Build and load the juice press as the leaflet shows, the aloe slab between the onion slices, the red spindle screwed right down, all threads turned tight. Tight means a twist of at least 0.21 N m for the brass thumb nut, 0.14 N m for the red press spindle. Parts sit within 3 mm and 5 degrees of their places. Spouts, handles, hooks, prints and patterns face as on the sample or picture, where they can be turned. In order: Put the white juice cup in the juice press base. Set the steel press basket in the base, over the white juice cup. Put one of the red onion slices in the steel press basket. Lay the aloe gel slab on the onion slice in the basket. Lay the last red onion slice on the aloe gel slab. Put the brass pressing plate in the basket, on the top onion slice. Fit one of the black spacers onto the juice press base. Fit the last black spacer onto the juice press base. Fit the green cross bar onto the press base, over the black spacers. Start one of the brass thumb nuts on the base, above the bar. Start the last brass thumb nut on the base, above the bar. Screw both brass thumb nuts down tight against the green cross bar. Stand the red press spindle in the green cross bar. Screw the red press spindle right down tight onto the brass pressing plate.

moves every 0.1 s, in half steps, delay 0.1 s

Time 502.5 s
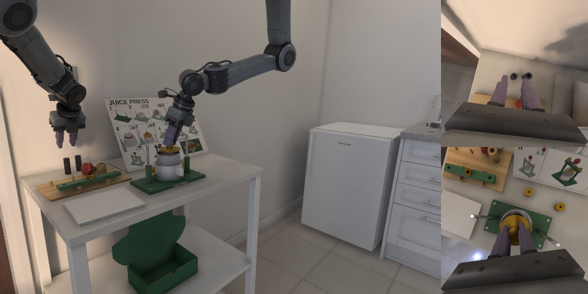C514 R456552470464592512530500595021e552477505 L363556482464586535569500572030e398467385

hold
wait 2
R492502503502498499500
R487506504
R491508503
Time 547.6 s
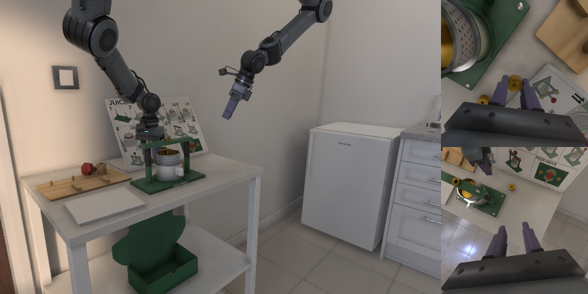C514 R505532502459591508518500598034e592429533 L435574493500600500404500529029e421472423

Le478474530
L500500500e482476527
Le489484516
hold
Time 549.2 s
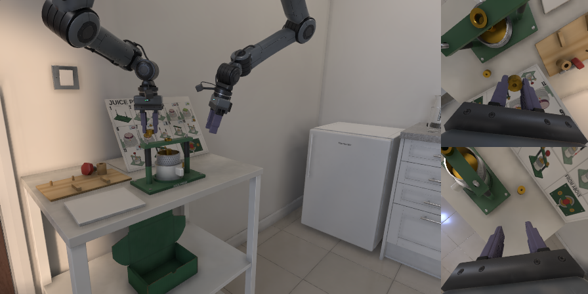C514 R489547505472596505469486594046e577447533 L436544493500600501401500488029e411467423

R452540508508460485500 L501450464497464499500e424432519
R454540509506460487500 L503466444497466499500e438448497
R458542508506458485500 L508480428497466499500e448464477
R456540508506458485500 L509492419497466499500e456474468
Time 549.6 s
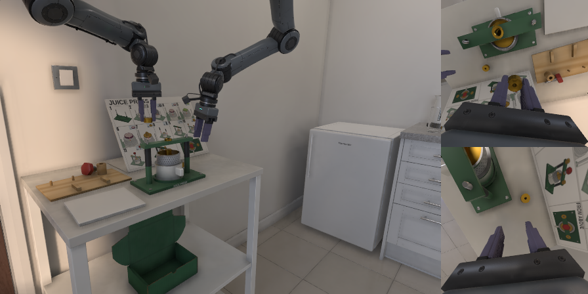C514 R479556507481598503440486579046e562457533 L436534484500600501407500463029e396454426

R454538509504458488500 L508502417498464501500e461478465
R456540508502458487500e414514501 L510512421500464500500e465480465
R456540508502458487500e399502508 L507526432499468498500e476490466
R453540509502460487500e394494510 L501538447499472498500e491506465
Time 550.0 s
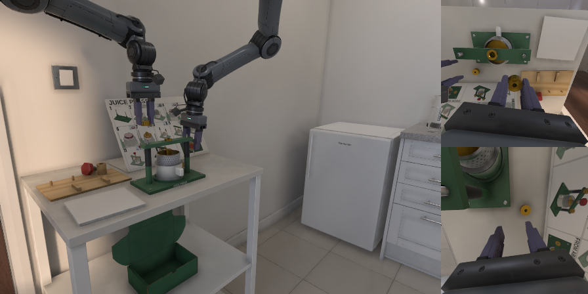C514 R470565509490600501417491555046e544462532 L438535467500600501420500440029e387449418

R459536509501462489500e400490504 L504534467500480500500
R465532508499466490500e413490497 L504522480500490500500
R475522508499476492500e435492494 L502510493500496500500
R484512503501486496500e460494494 L499504498500498500500
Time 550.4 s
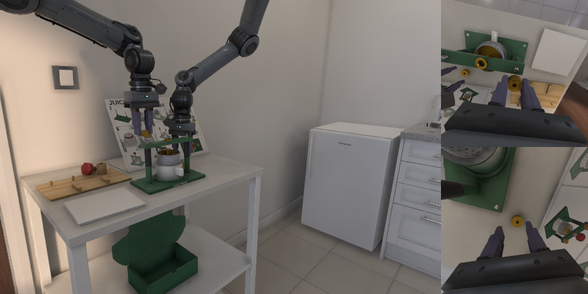C514 R461573511498600500405498531046e522460533 L438542460500600501429500430029e386451412

R494506502499492498500e478494499
Re488494502
hold
hold
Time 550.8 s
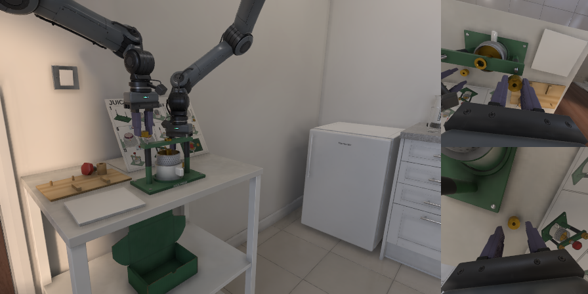C514 R459574511500600500403500525046e516459533 L438542460500600501429500429029e386451412

hold
R502512499
R502524499e483502493
R501534497e473502490
R498534501502500499500e470502487
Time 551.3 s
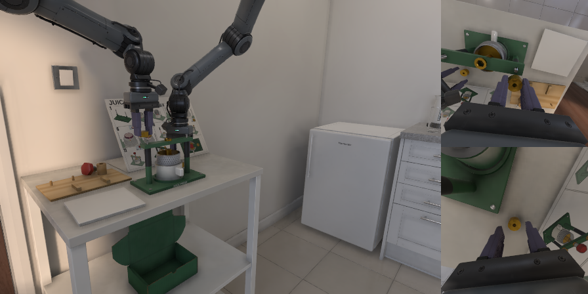C514 R460576511500600500403500526046e515459532 L438542460500600501429500430029e386451412

R502530499e477504487
R500520500e484502491
R501510502e492500494
hold
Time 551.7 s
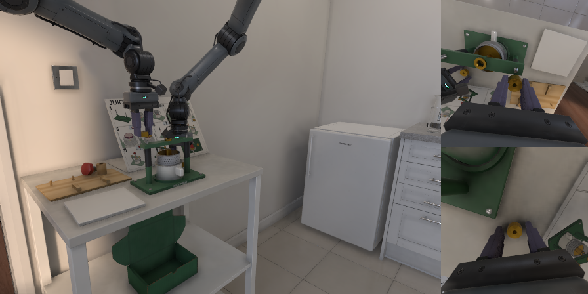C514 R460583511500600500403500526046e510460529 L438542460500600501429500430029e386451412

hold
R500500500500500500460
R500500500500500500460
R500500500500500500460
hold
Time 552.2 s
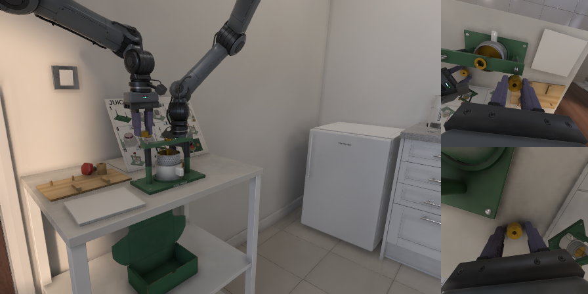C514 R460583511500600500403500526046e509460529 L438542460500600501429500430029e386451412

R500500500500500500460
hold
hold
hold
R500488500
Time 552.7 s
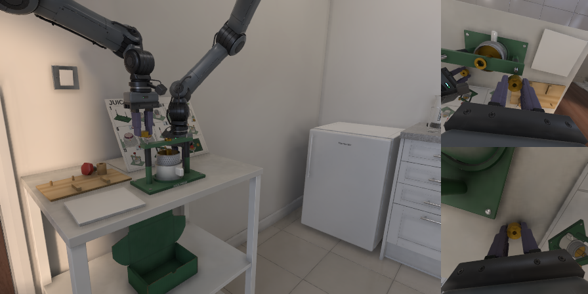C514 R460583511500600500403500526029e509460529 L438542460500600501429500430029e386451412

R499474498e499482522
R499456496500494500500e490464533
R503444491500484500500e485452539
R507444483499476498500e490456533
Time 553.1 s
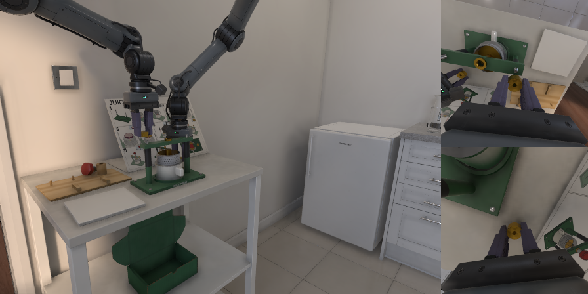C514 R460576510500600501402499522029e509456533 L438542460500600501429500430029e386451412

R509450476499470498500e494468525
R509452472500466500500
R508452474500466500500
R506452475500466500500
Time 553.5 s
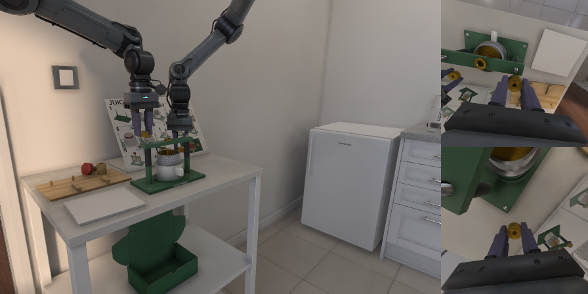C514 R462565505500600501400500499029e507448540 L438542460500600501429500430029e386451412

R506452473500464500500
R508452472499466498500
R508452472499466498500
R506452473500466500500e472458509
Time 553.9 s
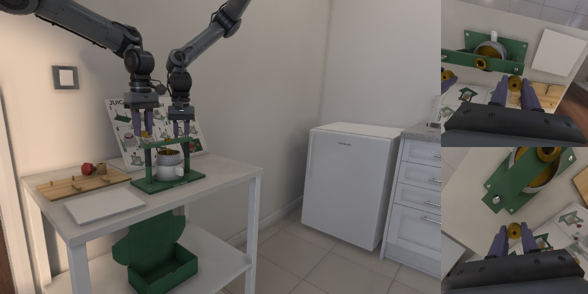C514 R463554499500600500404500473029e505441543 L438542460500600501429500430029e386451412

R506452475500466500500e456444508
R506452475500466500500e449438504
R508456474500466500500e446440497
R509472472499468498500e441444486
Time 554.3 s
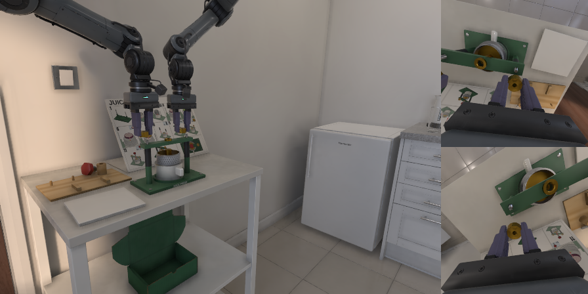C514 R465544493499600501414499449029e497431545 L438542460500600501429500430029e386451412

R508488472499472498500e437452475
R505498477500480500500e452468476
R504502486500488500500e471484482
R502504493e487494492
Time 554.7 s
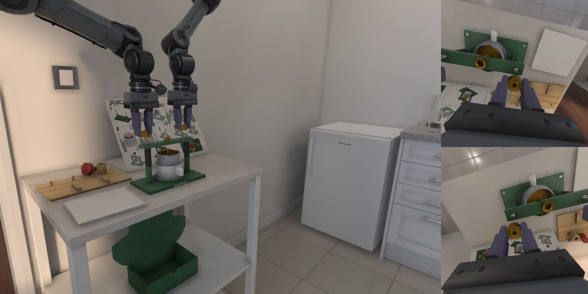C514 R466541488500600500425500434029e485421540 L438542460500600501429500430029e386451412

Re494498496
hold
hold
hold
hold
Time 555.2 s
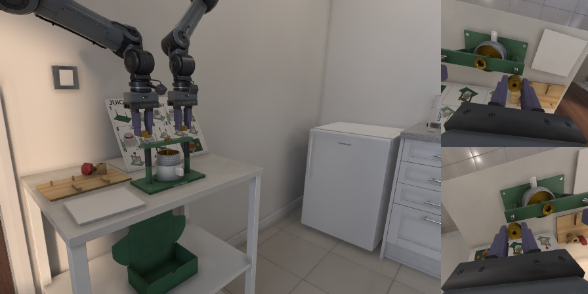C514 R466542487500600500426500433029e483420539 L438542460500600501429500430029e386451412

hold
R508502493 L506502494500494500500
R515504487 L513504487500490500500
R517506482 L516506484497488499500
R514506485 L512506485497488499500
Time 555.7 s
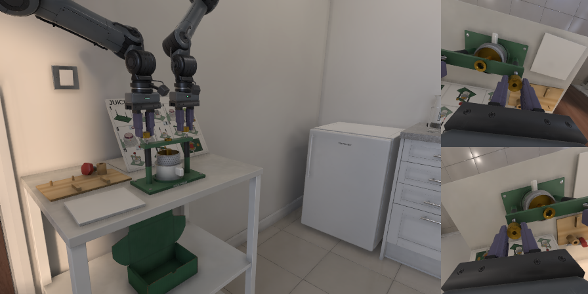C514 R469542485500600500426500433029e483421539 L440543458500600500433500426029e387452411

R508508491 L508506491
R501510497498498501500 L503508497
R498510501 L500510500
R501508502 L501510502
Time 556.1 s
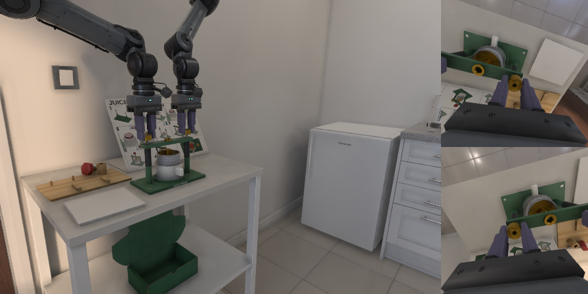C514 R470544484499600500426499433029e483423538 L442544457500600499436500423029e388454410

R502508499 L500510500
R500508500 L500508500
hold
hold
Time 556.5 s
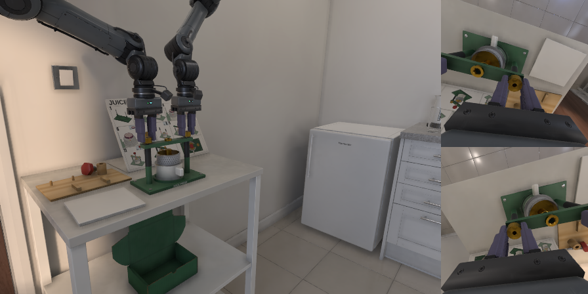C514 R470546484499600500426499432029e483424537 L442546457500600500436500423029e388454410

R502502499499518498500 L500502500500516500500
R502502499499538498500 L500502500500536500500
R502502499500560500500 L500502500500560500500
R502502499499578498500 L500502500500578500500e491480522
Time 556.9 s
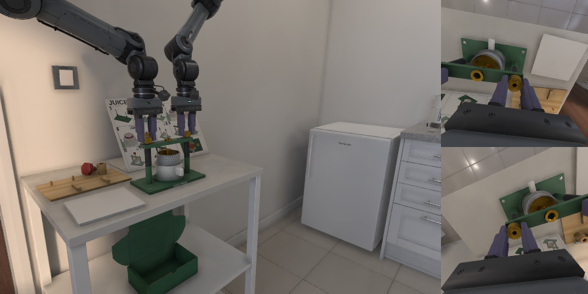C514 R470546484499600500415499448029e484425538 L442546457500600499423500436029e388454411

R499502498499592498500e547544514 L500502500500592500500
R499502498500604500500e560554516 L500502500500604500500
R500502500500610500500 L500502500502610499500
R500502500498610501500 L500502500502610499500e492468532
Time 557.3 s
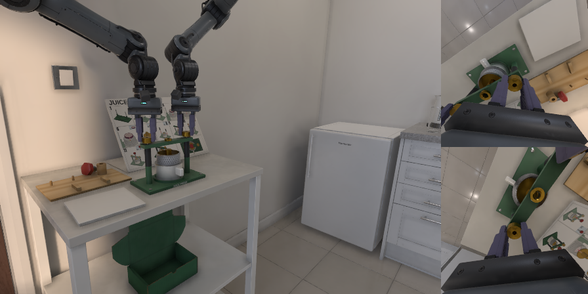C514 R470546484500600500401500517029e494434541 L442546457500600499400500503029e386449417

R500502500498610501500 L499502498500610500500
R500502500500610500500 L499502498500610500500
R500502500500610500500 L499502498500610500500e497466537
R500502500498610501500 L499502498500610500500
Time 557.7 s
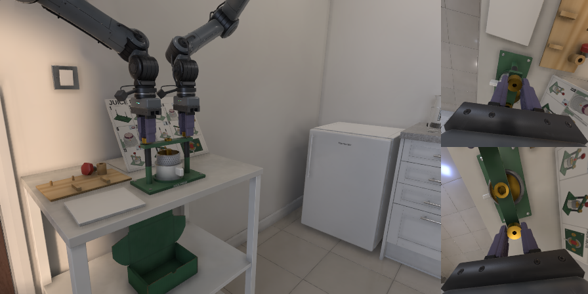C514 R470546484500600500445500583029e503442542 L442546457500600500434500575029e385442423

R500502500498610501500 L497502499500610500500
R500502500498610501500 L497502499500610500500
R500502500498608501500e523520492 L497502499500610500500e503482520
R500502500498608501500 L497502499500610500500e501492508
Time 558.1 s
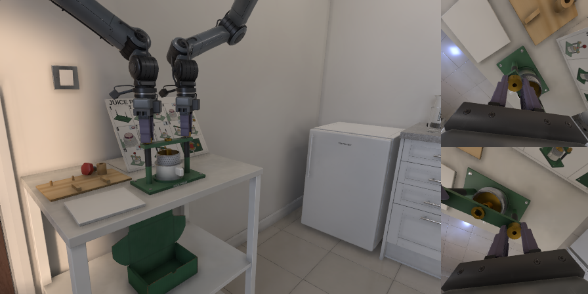C514 R470546484499600500524500597029e510449540 L442546457500600500510500599029e385435431

R500502500498610501500 L497502499500608500500e499496503
R500502500498610501500 L497502499500608500500e499500498
R500502500498608501500 L497502499500610500500e497504492
R500502500498608501500 L498502501500610500500e497504492
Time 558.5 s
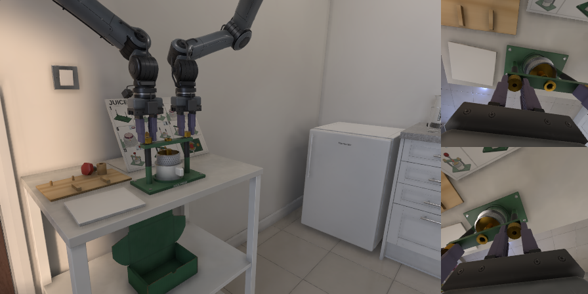C514 R470546484500600500587500549029e515453538 L442546456500600500580500560029e385434432

R500502500498610501500 L498502501500608500500e498498501
R500502500500610500500 L498502501500608500500e498498501
R500500500500608500500e517518488 L498502501500608500500e497500497
R500500500498608501500e506504498 L498502501500610500500e499500496
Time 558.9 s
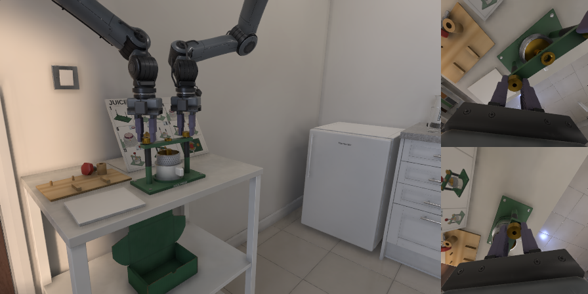C514 R470546484500600500595500469029e521459534 L442546456500600500598500483029e385434432

R500500500500608500500e502500499 L498500501500610500500e499498498
R502500499500610500500e499498503 L498500501500608500500e500498500
R500500500498610501500e501498502 L498500501500608500500e499498503
R502500499500608500500e501500502 L498500501500608500500e501498502
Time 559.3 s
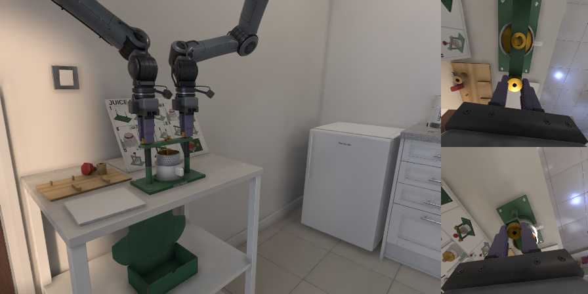C514 R470546484500600500542500409029e522459534 L442546456500600500554500416029e385434432

R500500500500608500500e504502499 L498500501500610500500
R502500499498606501500e504500499 L500500500500608500500
R500500500500598500500 L500500500500598500500
R500500500500584500500 L500500500500584500500
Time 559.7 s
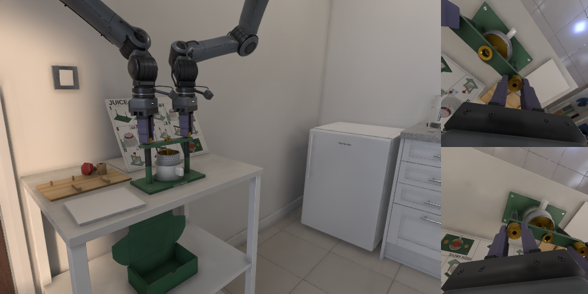C514 R470546484500600500464500407029e522460534 L442546457500600500477500403029e386431436

R500500500498566501500e514510491 L500500500500566500500
R500500500498548501500 L500500500500548500500
R502500499500526500500 L500500500500526500500
hold
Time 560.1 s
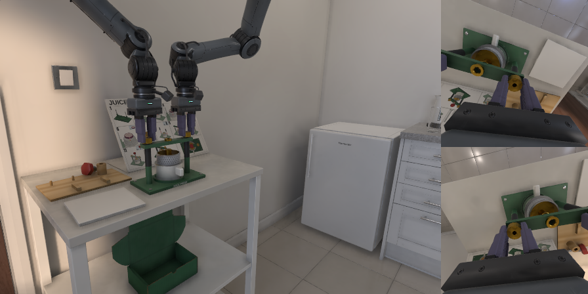C514 R470546484500600500427500432029e524462532 L442546457500600500437500422029e388426441

hold
R500500500500500500510 L499500498500500500510
R500500500500500500509 L499500498500500500509
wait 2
L500500500
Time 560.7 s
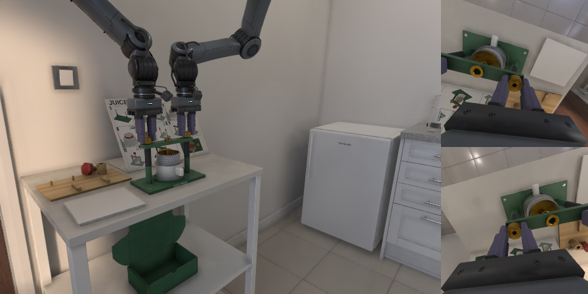C514 R470546484500600500426500433034e524462531 L442546457500600500436500423034e388425442

hold
R500500500500496500500 L501500502500496500500
R500500500500482500500 L500500500500482500500
R500500500500464500500 L502500499500464500500
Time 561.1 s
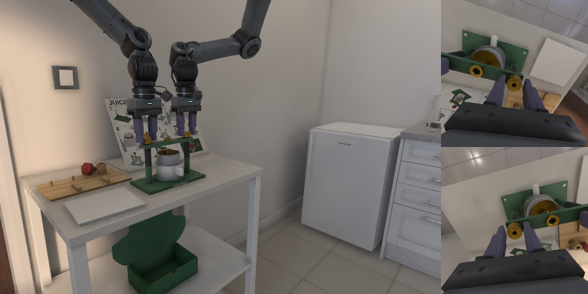C514 R470546484500600500426500432038e524462531 L442546457500600500437500423038e388426442

R499500498500442500500 L502500499500442500500
R500500500500424500500 L500500500500424500500
R500500500500408500500e479478520 L499500498500410500500
R500500500500398500500 L500500500500398500500
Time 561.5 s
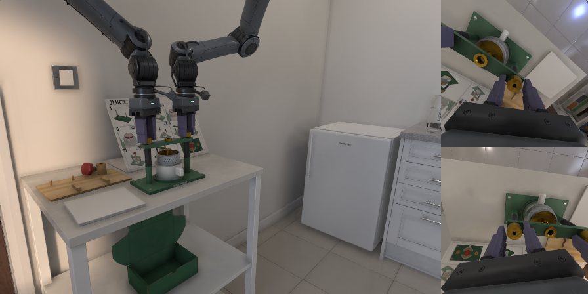C514 R470546484500600500460500408038e522460533 L442546457500600500473500404038e386430437

R498500501500394500500 L500500500500392500500
R500500500500392500500e474472517 L500502500500392500500
R500500500500392500500 L500502500500392500500
R501500502500392500500 L501500502500392500500
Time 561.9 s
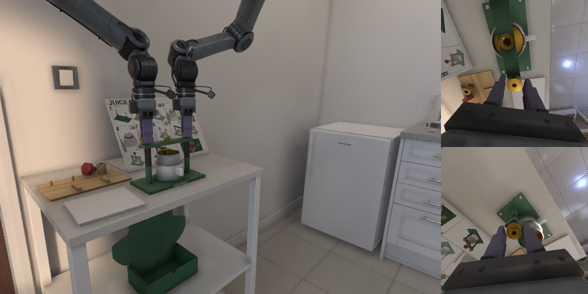C514 R470546484500600500537500407038e517455537 L442546456500600500550500413038e384437428

R500500500500390500500 L500500500500392500500
R500500500500390500500e468470513 L500500500500392500500
R499500498500392500500 L498500501501392502500
R500500500500392500500 L500500500501390502500
